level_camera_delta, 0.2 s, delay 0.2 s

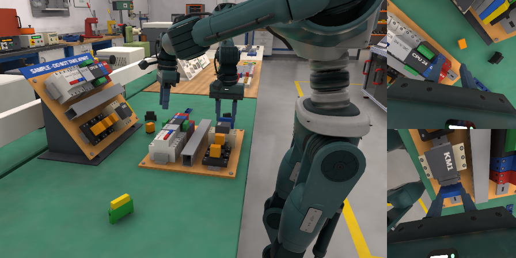R 111 339 952, 0 100 0, -97 0 24, 41. L -104 299 991, -11 99 -4, -28 0 96, 41. Base. Camera 420, 0 37 93, 100 0 0

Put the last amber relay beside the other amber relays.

R500511499500500500491 L462503507501572507500 B500500500
